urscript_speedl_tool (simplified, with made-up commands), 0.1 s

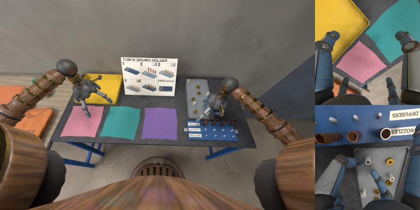R 386 779 422, 0 100 -1, -63 0 78, 36, tips 0 -29 179, 145 0 158, 0 27 178, -146 0 158. L -424 679 440, 0 100 0, 100 0 -3, 195, tips 0 110 179, 110 0 179, 0 -110 179, -110 0 179. Base. Camera 847, 0 86 51, 100 0 0

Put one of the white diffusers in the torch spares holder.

right: speedl(in_tool([0.001, 0.001, 0.093, 0.00, 0.00, 0.00]), a=5)
right: rq_move(206)
right: set_thumb([0.000, 0.000, 0.000])
right: set_index([0.000, 0.000, 0.000])
right: set_middle([0.000, 0.000, 0.000])
right: set_ring([0.000, 0.000, 0.000])
left: speedl(in_tool([0.000, 0.000, 0.000, 0.00, 0.00, 0.00]), a=5)
left: rq_move(0)
left: set_thumb([0.000, 0.000, 0.000])
left: set_index([0.000, 0.000, 0.000])
left: set_middle([0.000, 0.000, 0.000])
left: set_ring([0.000, 0.000, 0.000])
set_base([0.000, 0.000, 0.00])
